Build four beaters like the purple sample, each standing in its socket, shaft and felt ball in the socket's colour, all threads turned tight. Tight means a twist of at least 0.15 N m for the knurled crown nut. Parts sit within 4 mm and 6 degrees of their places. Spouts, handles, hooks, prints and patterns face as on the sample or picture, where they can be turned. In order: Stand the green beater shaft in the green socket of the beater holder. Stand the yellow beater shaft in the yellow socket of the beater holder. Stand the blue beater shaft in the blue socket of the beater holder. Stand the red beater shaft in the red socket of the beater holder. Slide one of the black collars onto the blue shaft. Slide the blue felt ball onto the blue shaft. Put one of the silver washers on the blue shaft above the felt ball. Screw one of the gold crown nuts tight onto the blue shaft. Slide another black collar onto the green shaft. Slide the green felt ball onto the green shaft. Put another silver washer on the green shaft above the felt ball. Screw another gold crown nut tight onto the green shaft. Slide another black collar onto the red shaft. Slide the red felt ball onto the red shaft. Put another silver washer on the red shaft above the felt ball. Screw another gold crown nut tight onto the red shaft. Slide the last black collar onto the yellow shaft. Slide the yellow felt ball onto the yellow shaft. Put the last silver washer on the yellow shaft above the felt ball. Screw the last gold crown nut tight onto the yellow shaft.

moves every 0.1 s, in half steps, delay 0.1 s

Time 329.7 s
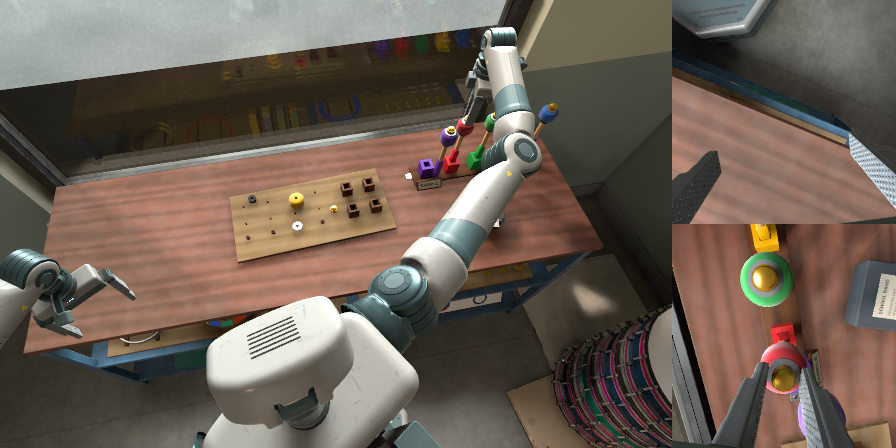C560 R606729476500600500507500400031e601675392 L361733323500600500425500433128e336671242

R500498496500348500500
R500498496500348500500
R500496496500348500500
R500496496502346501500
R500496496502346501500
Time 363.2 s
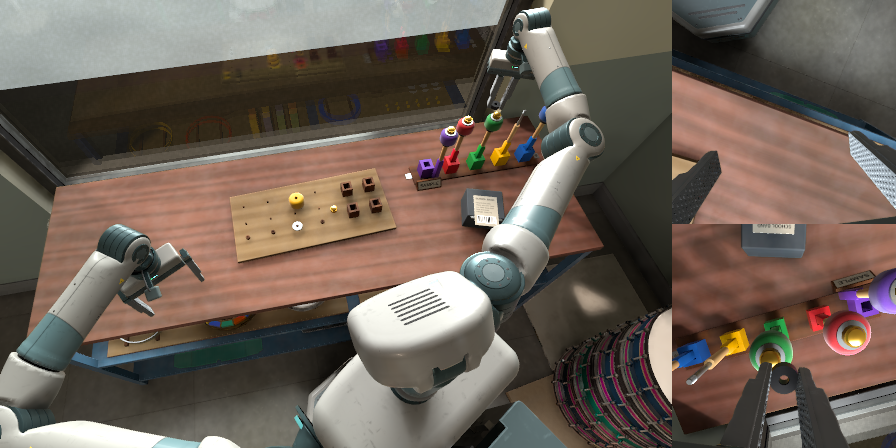C560 R633721483500600499403500524025e647673401 L408733337500600500423500437128e383671258

B478463494
B484474495
B492486498
hold
R493494495501500498500
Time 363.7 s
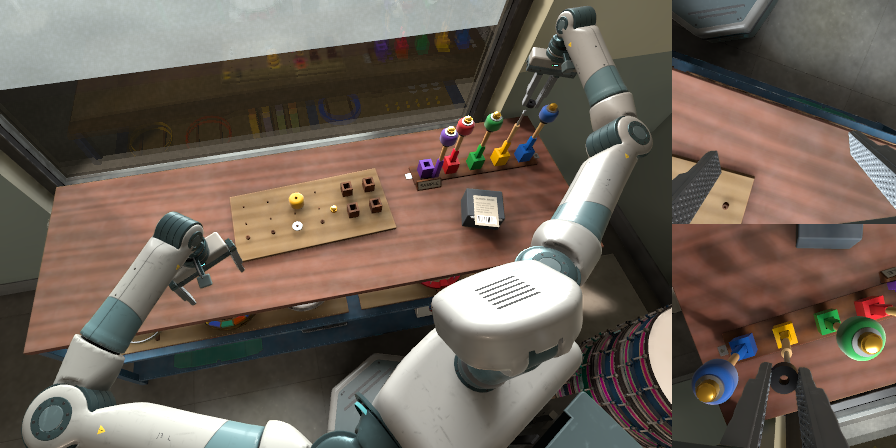C560 R654721484499600499403499526025e663673402 L426733342500600500422499438128e396671262

hold
hold
hold
hold
hold
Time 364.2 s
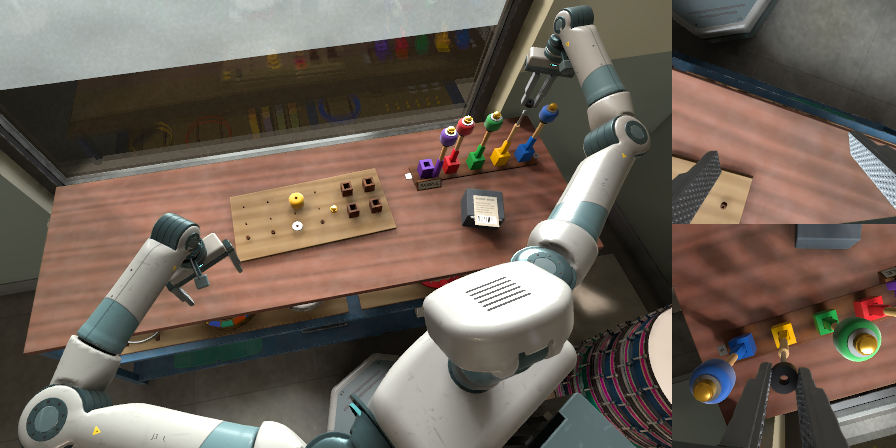C560 R653721484500600500403500526025e663673402 L426733342500600500422500438128e396671262

hold
hold
hold
hold
hold
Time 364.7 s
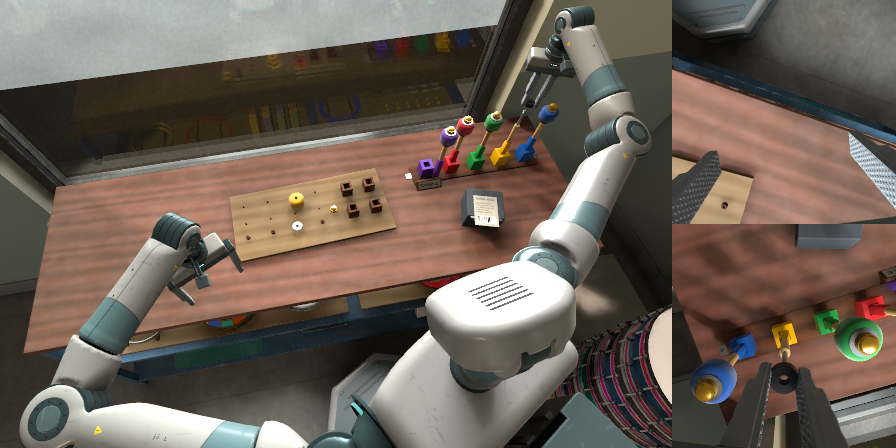C560 R652721484500600500403500526025e663673402 L425733342500600500422500438128e396671262

R499508497500496500500
R498516499500494500500
R496524498502492501500
R498522499502492501500
R499516497
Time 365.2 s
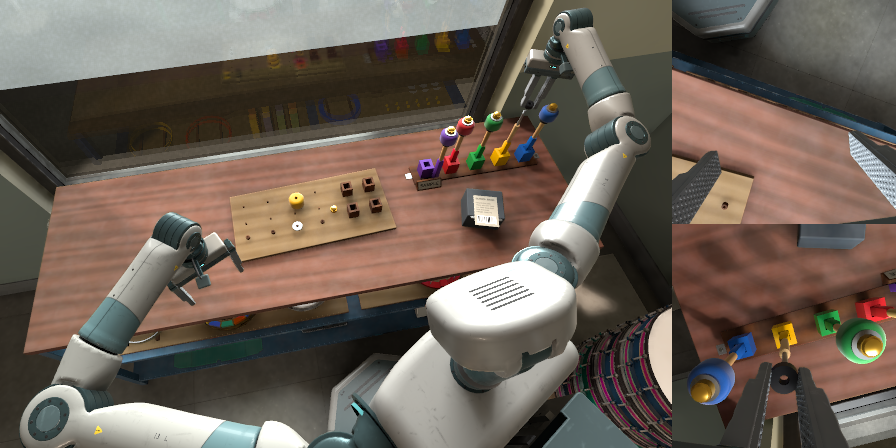C560 R652724484500600500403500523025e663673401 L425733342500600500422500438128e396671262

R499506497500496500500
R500500496
R500498496500498500500
hold
hold
R499500497
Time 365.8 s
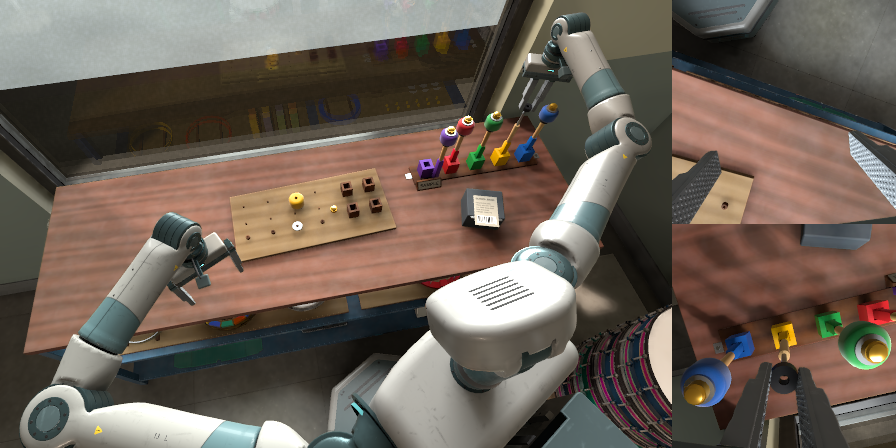C560 R652726484500600500402500520025e663674401 L425733342500600500422500438128e396671262

R499502497
R499506497
R499510497
R500516496
R500524496
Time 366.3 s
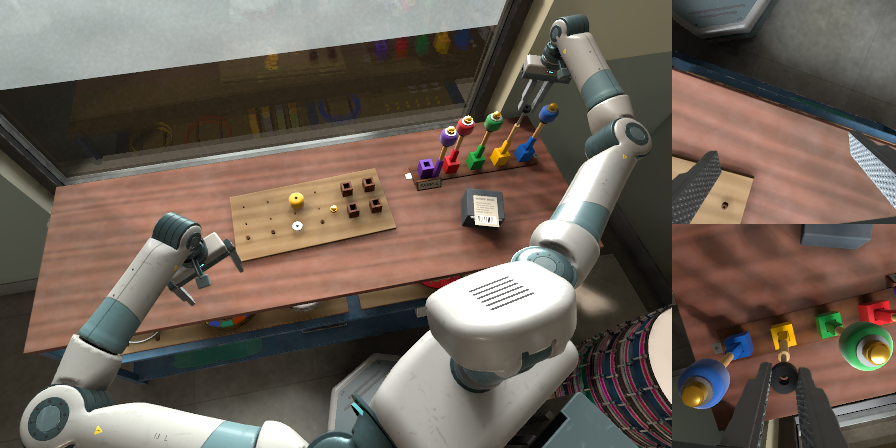C560 R652728485500600500402500520025e663674401 L425733342500600500422500438128e396671262

R500538496
R500552496
R499562497
R502562496
R500552496
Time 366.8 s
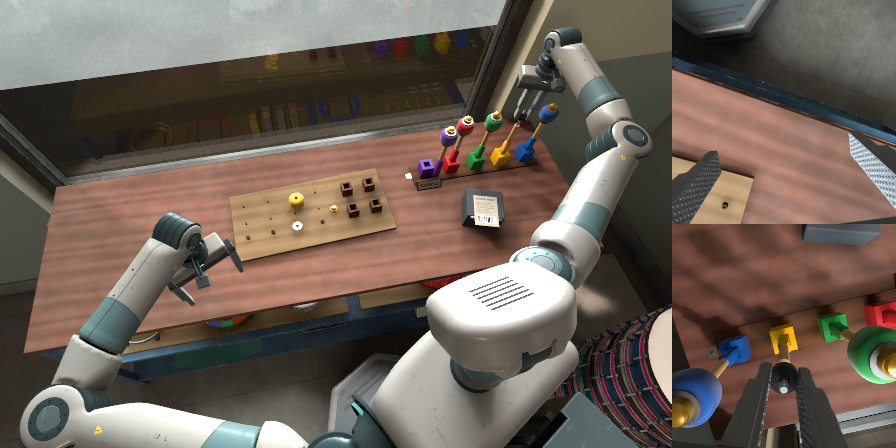C560 R652738485500600500402500520025e664676400 L425733342500600500422500438128e396671262

R502536496
R499522497
R499512497
hold
hold
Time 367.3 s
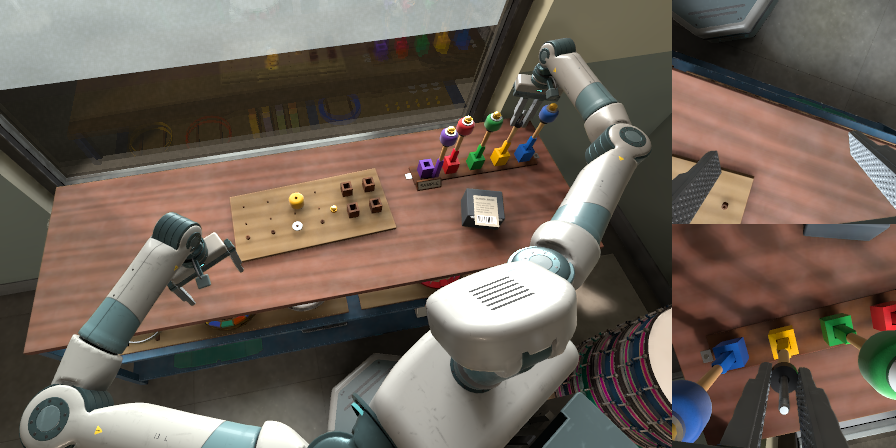C560 R652743485500600500402500520025e665677400 L425733342500600500422500438128e396671262

hold
R500498496500500500519
hold
hold
hold
hold
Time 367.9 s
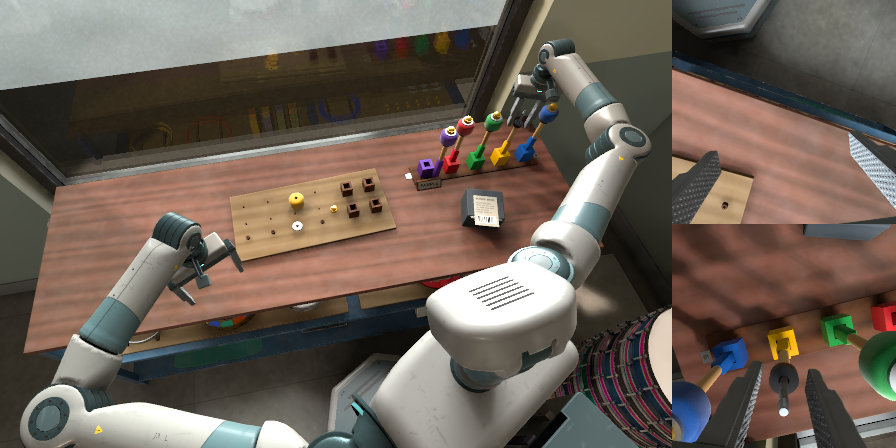C560 R652744484500600500402500520044e665677400 L425733342500600500422500438128e396671262

hold
R495494474
R491492449
R481488413
R470484382500498500524
R459482362
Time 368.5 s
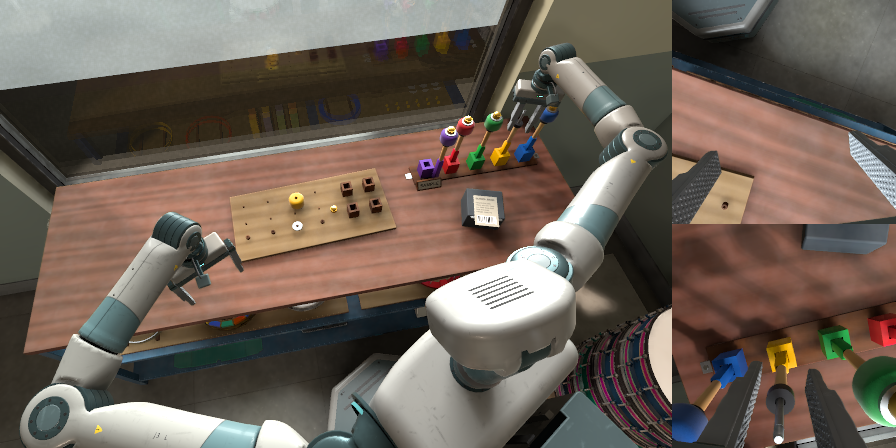C560 R650743474501600500402500520053e674673392 L425733342500600500422500438128e396671262

R446482355
R434482359
R421484364
R408486376e526482463
R398486385
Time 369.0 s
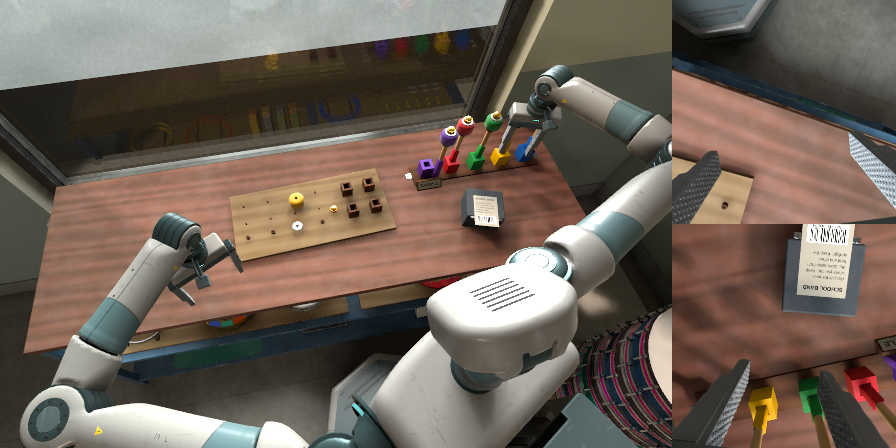C560 R637740448501600501402501519068e685664377 L425733342500600500422500438128e396671262

R385488400
R374490412499498502500
R364494425
R359496438
R354498451
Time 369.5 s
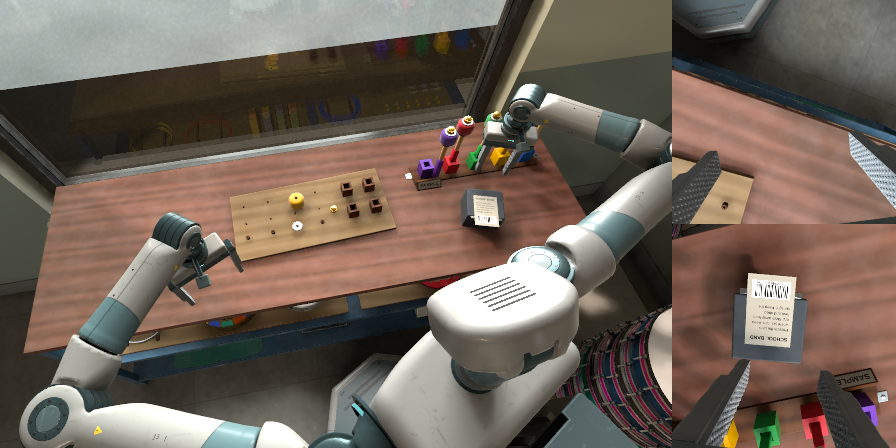C560 R613738431501600501402501519068e682666382 L425733342500600500422500438128e396671262

R352500461
R350504471
R349506480
R349510488499498502500
R349510495
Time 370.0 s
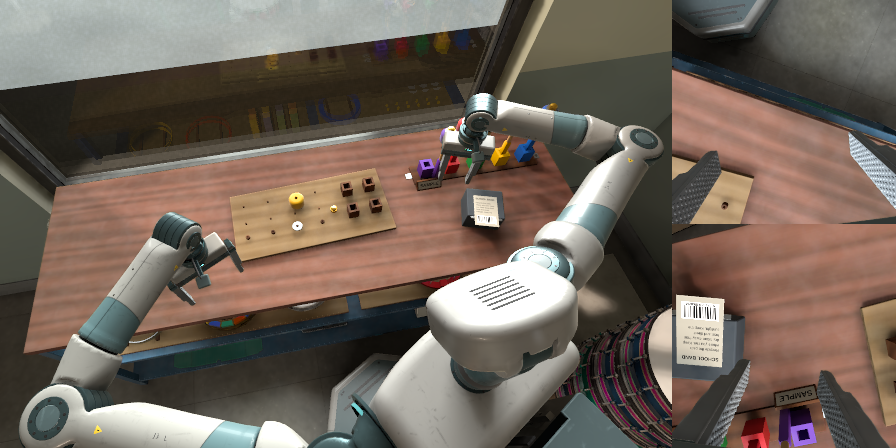C560 R583740426500600500402500518068e664678400 L425733342500600500422500438128e396671262

R349514499
R350516504
R351518506
R351520511
R352522513e350536549
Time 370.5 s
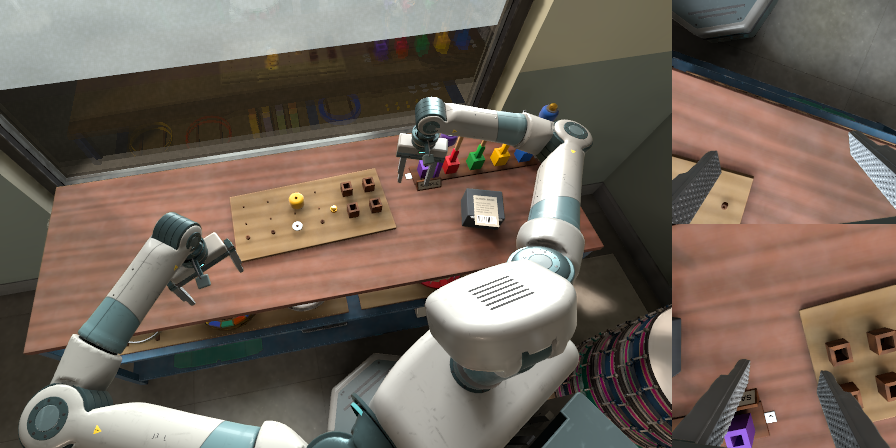C560 R551744428500600500402500518068e637689415 L425733342500600500422500438128e396671262

R351526515502498501500e352530541
R353528516
R354530519
R356532519
R358536520
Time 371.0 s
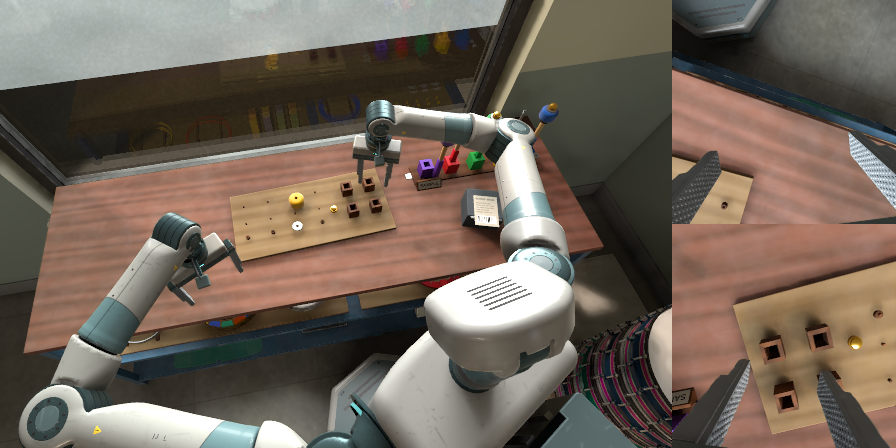C560 R524749432500600500401501517068e608695422 L425733342500600500422500438128e396671262

R358540520502498501500
R357544522
R360548521
R361552519
R365558519
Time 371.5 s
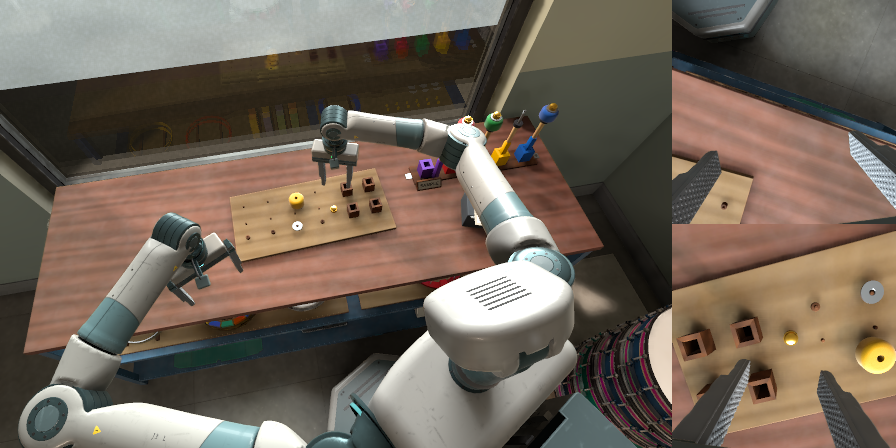C560 R496758436501600499401501516068e579698420 L425733342500600500422500438128e396671262

R368564516
R375570510501498503500
R386574505
R409568500
R436556498
